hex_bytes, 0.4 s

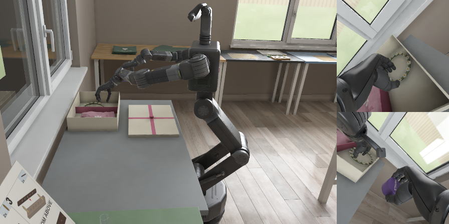R -280 644 2019, -26 97 1, -95 -25 -17, 52, tips 14 15 125, 21 80 126, 4 82 125, -12 76 122, -27 79 110. L -400 746 1818, -11 99 -9, 99 11 4, 34, tips 15 -21 125, 21 -70 126, 4 -70 126, -13 -70 121, -27 -72 109. Base. Camera 812, 2 41 91, 100 -5 0

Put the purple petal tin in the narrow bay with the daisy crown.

8008008008008008009EC8008008008008008008008008008008008008008008007C97A35A8800800800AB58017F87F4800800800800800800800800800800800800800800800
